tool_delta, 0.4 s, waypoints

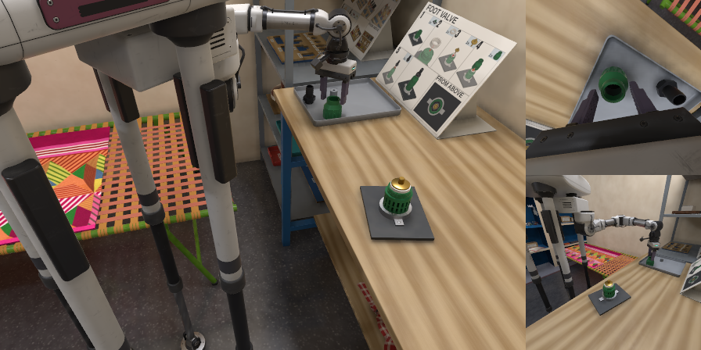R 199 552 1079, 1 100 -1, -81 1 59, 57. Base. Camera 621, -2 62 79, 100 4 0

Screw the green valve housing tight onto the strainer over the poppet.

R500500502500500500460 B500500500
